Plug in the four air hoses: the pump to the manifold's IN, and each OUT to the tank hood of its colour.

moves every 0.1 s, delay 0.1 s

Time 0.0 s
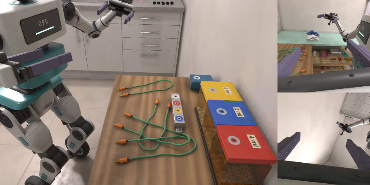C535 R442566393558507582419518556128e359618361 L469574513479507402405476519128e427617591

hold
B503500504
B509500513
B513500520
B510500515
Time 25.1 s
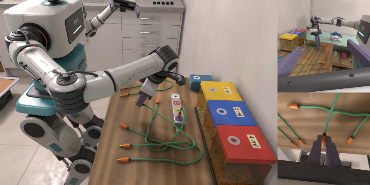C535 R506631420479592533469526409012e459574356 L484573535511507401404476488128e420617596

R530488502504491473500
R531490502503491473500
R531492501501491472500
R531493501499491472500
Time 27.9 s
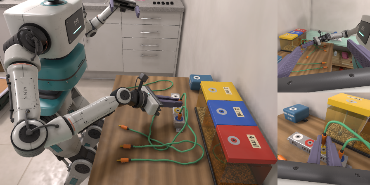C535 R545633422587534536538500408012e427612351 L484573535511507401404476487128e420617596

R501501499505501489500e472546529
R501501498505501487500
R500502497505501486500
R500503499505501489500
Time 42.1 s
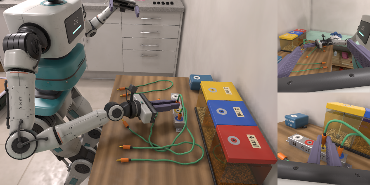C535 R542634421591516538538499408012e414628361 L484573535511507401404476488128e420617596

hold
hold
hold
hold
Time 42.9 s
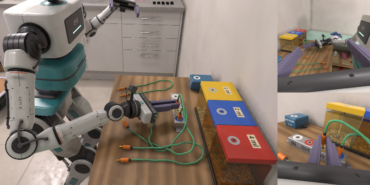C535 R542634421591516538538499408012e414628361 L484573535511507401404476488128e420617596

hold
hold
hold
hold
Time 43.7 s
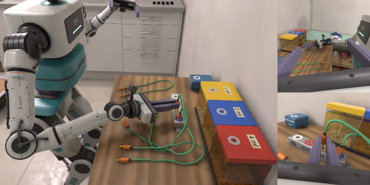C535 R542634421591516538538499408012e414628361 L484573535511507401404476488128e420617596

hold
hold
hold
hold
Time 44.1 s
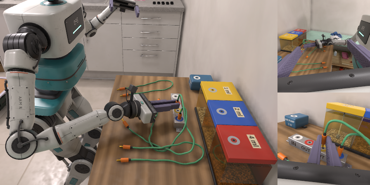C535 R542634421591516538538499408012e414628361 L484573535511507401404476488128e420617596

hold
hold
hold
hold
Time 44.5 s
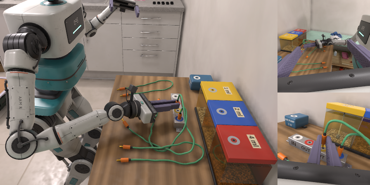C535 R542634421591516538538499408012e414628361 L484573535511507401404476488128e420617596

hold
hold
hold
hold
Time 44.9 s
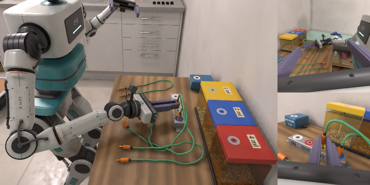C535 R542634421591516538538499408012e414628361 L484573535511507401404476488128e420617596

hold
hold
hold
hold
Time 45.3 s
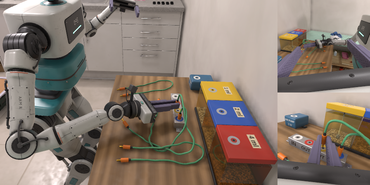C535 R542634421591516538538499408012e414628361 L484573535511507401404476488128e420617596

hold
hold
hold
hold
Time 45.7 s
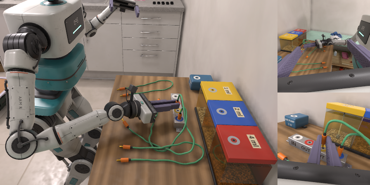C535 R542634421591516538538499408012e414628361 L484573535511507401404476487128e420617596

hold
hold
hold
hold
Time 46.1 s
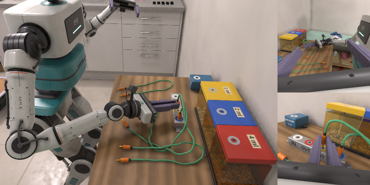C535 R542634421591516538538499408012e414628361 L484573535511507401404476488128e420617596

hold
hold
hold
hold
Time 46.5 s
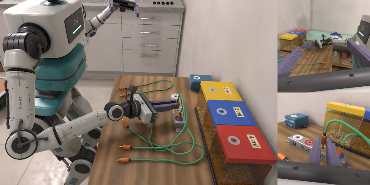C535 R542634421591516538538499408012e414628361 L484573535511507401404476488128e420617596

hold
hold
hold
hold
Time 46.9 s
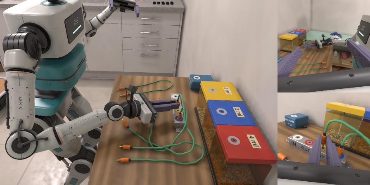C535 R542634421591516538538499408012e414628361 L484573535511507401404476488128e420617596

hold
hold
hold
hold
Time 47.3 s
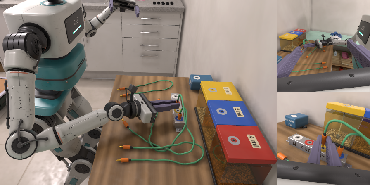C535 R542634421591516538538499408012e414628361 L484573535511507401404476488128e420617596

hold
hold
hold
hold
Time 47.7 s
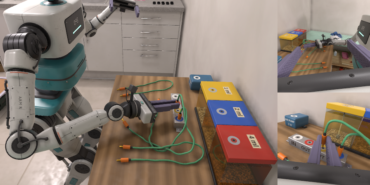C535 R542634421591516538538499408012e414628361 L484573535511507401404476488128e420617596

hold
hold
hold
hold
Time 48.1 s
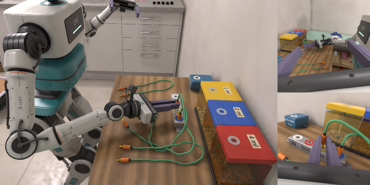C535 R542634421591516538538499408012e414628361 L484573535511507401404476488128e420617596

hold
hold
hold
hold
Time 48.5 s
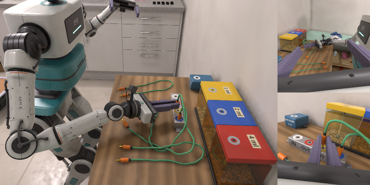C535 R542634421591516538538499408012e414628361 L484573535511507401404476488128e420617596

hold
hold
hold
hold
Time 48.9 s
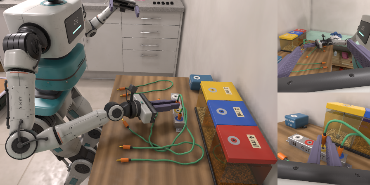C535 R542634421591516538538499408012e414628361 L484573535511507401404476488128e420617596

hold
hold
hold
hold
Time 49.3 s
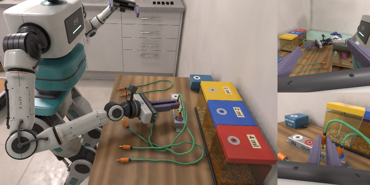C535 R542634421591516538538499408012e414628361 L484573535511507401404476488128e420617596

hold
hold
hold
hold
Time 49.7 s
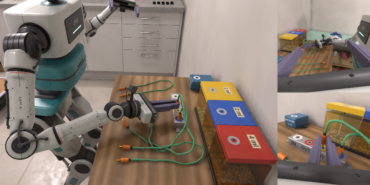C535 R542634421591516538538499408012e414628361 L484573535511507401404476488128e420617596

hold
hold
hold
hold
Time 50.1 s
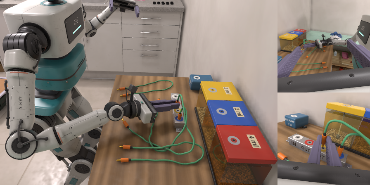C535 R542634421591516538538499408012e414628361 L484573535511507401404476488128e420617596

hold
hold
hold
hold
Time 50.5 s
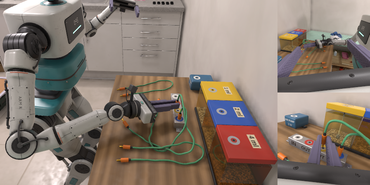C535 R542634421591516538538499408012e414628361 L484573535511507401404476488128e420617596

hold
hold
hold
hold
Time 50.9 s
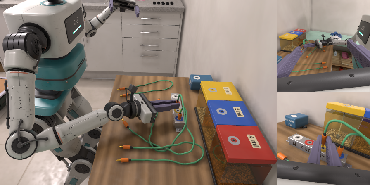C535 R542634421591516538538499408012e414628361 L484573535511507401404476488128e420617596

hold
hold
hold
hold
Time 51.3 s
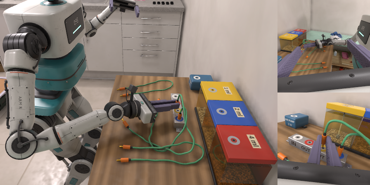C535 R542634421591516538538499408012e414628361 L484573535511507401404476488128e420617596

hold
hold
hold
hold
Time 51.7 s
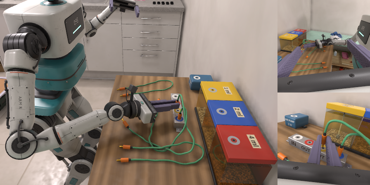C535 R542634421591516538538499408012e414628361 L484573535511507401404476488128e420617596

hold
hold
R506508496
R505496496504501494500
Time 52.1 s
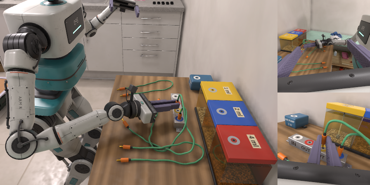C535 R542634421591517537538499407012e414628362 L484573535511507401404476487128e420617596

R500480500506500498500
R495471503508500506500
R491477505509501517500e514485487
R488486505509502525500
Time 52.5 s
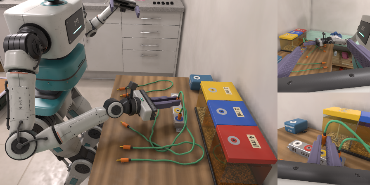C535 R541626421591519537536510407012e416625359 L484573535511507401404476487128e420617596

R486493505509504527500
R485498504509505527500
R484501505509507527500
R483502505507508527500
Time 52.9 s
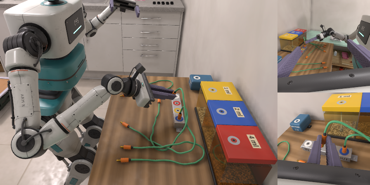C535 R535623422580549536520535408012e428620357 L484573535511507401404476487128e420617596

R483503504506509526500
R483505503506510526500
R482508503505512526500e534495516
R481509503503513526500
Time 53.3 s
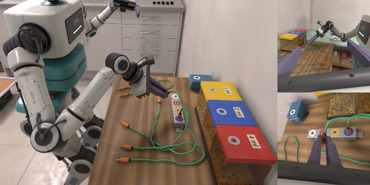C535 R528624424560573532490546412012e443617362 L484573535511507401404476487128e420617596

R481509504502514526500e531487513
R481509503501515525500e528477504
R482511503499516524500e525472499
R482512502498516524500e522471499
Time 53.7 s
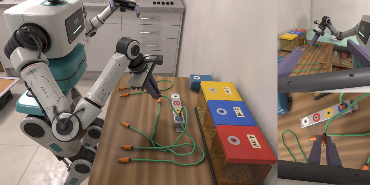C535 R518629426531593521450535421012e456608365 L484574535511507401404476487128e420617596

R482512502498517523500e520472502
R482514502496517522500e518475504
R483520502495516520500e515479505
R484524503495514517500e510486504
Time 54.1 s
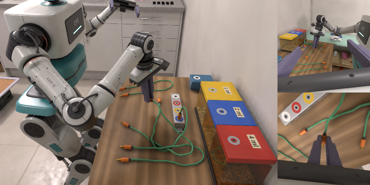C535 R511634427506599512426512434012e463597367 L484573535511507401404476487128e420617596

R487527503497508510500e503494500
R492526502499503503500e497499496
R497521501e495502495
R499515501501500500524
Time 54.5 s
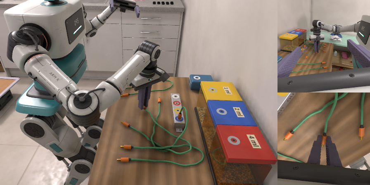C535 R507646428494599508419500442012e464596366 L484573535511507401404476487128e420617596

R500508500
hold
hold
hold
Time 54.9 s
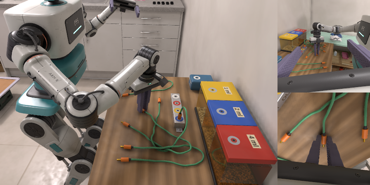C535 R507649428494599509419500442036e463596366 L484573535511507401404476487128e420617596

hold
R500499500
R500492499502500501500
R501485499505500504500
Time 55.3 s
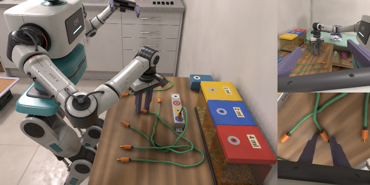C535 R507647428493599510419500442036e463596365 L484574535511507401404476487128e420617596

R501486499510500507500
R500491501513500509500
R500493501515500511500
R500493501516500511500
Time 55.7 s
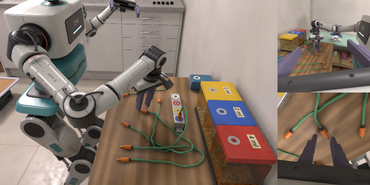C535 R507643428482595525419500442036e462596365 L484573535511507401404476487128e420617596

R500494499516500511500
R500494498515500511500
R501494499514500510500e503500503
R502495498513500509500e504497503
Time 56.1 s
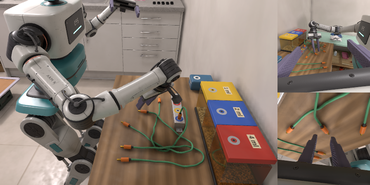C535 R507640427467582546419500442036e462597365 L484573535511507401404476487128e420617596

R503496496510500508500e505497504
R504497495508500506500
R503498496
hold
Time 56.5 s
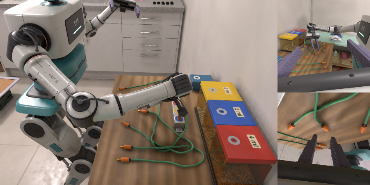C535 R508638425459571557419500442036e464597367 L484574535511507401404476487128e420617596

R500500500500500500500
hold
hold
R503501502499494499490e510493509
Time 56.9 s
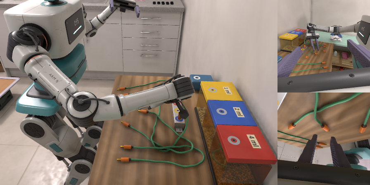C535 R508638425459571558419500442036e464597367 L484574535511507401404476487128e420617596

R505502502499487499500e519486518
R505502502498484499500e521484522
R503502500498484499500e519485522
R501502499499484499500e516486521
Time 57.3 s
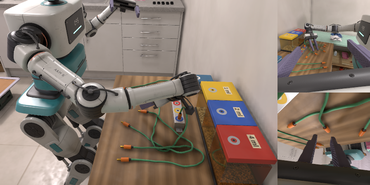C535 R510639426450572548431500427026e472590376 L484574535511507401404476487128e420617596

R500503499500484499500e515487521
R500505499500484500500
R499505499500484501500e514485526
R498505499500484501500e514481526
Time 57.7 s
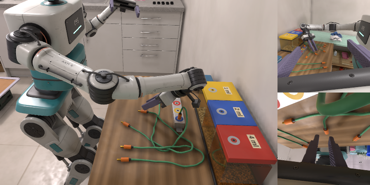C535 R510641426438571532454500411026e479585387 L484574535511507401404476487128e420617596

R499505498500485500500e512482526
R498510499500488501500e507493524
R497514500500491501500e503502518
R495515501
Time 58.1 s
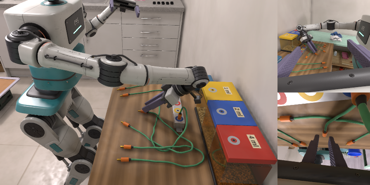C535 R509644425433571522469500405026e483581397 L484574535511507401404476487128e420618596

R496511501
R498507500
hold
R500501500500500500474
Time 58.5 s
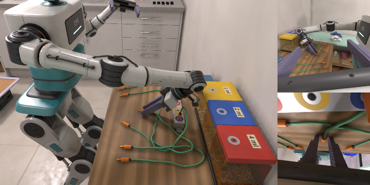C535 R508648425432570520472500404026e482583397 L484573535511507401404476487128e420617596

hold
hold
hold
hold
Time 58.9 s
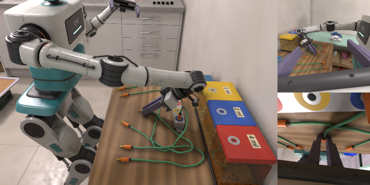C535 R508648425432570520472500404013e482583397 L484574535511507401404476487128e420618596

hold
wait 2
R501491501
R502479500500500498500
R507469499501499493500
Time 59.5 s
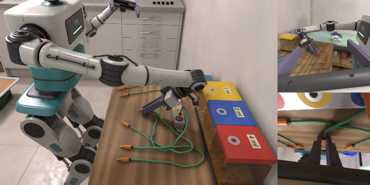C535 R508644426433571520472500404012e482580395 L484574535511507401404476487128e420618596

R513466499502499486500
R517471499503498479500
R520478498503497474500e482469460
R522484497502497471500
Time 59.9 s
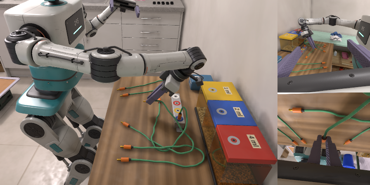C535 R515631425456587520477511403012e477567380 L484573535511507401404476488128e420617596

R523486498501496471500
R524489498500495471500
R525491497499495471500
R525493496498495471500
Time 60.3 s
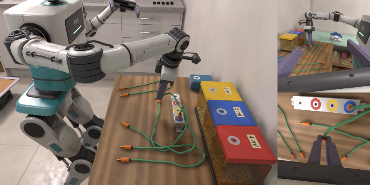C535 R526626424497598519490518402012e468561366 L484574535511507401404476488128e420617596

R525495497497495471500
R524497497495495472500
R522499497494496472500
R520502497494496473500e486501487
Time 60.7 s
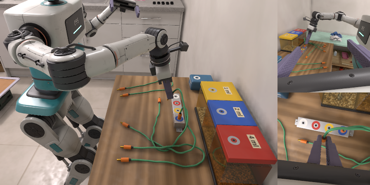C535 R537625422538592513505512401012e460560358 L484574535511507401404476488128e420617596

R518504497494496475500e489506489
R515509497494498479500e495511494
R511515498495499483500
R507517499497499490500
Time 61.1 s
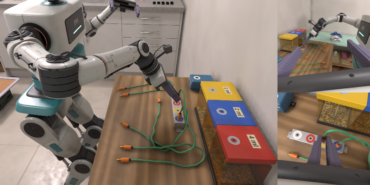C535 R543629421564576508511502401012e458564355 L484574535511507401404476487128e420617596

R503516499
R500510499
hold
R500500500
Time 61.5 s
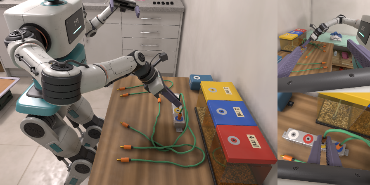C535 R543633421567574508511501401012e458567355 L484574535511507401404476487128e420617596

hold
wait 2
R500502499500500502500
R501505499500501504500
R501506499
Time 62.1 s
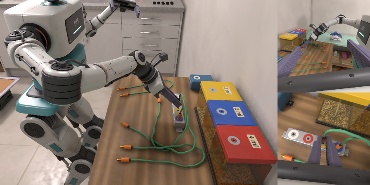C535 R543634421565576508511501401012e459567355 L484573535511507401404476487128e420617596

R500506499
R500507500
R500507500
R499507500500500501500
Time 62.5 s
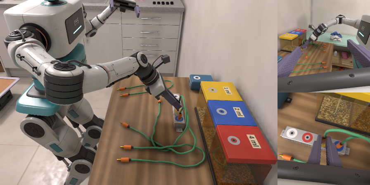C535 R544637421564576507511501401012e459568356 L484573535511507401404476487128e420617596

R499509499500500502500
R499509499
hold
hold
